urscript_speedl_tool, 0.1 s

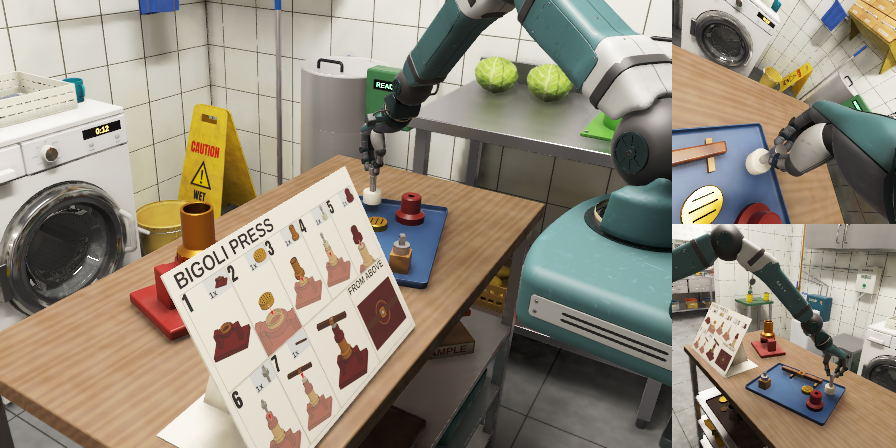R 96 507 1330, 0 100 0, -42 0 91, 14, tips 15 32 124, 21 60 125, 4 61 125. Base. Camera 617, 1 44 90, 100 -3 0

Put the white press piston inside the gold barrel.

speedl(in_tool([0.122, -0.055, -0.113, 0.01, 0.01, -0.20]), a=5)
rq_move(255)
set_thumb([0.000, 0.000, 0.000])
set_index([0.000, 0.000, 0.000])
set_middle([0.000, 0.000, 0.000])
set_base([0.000, 0.000, 0.00])
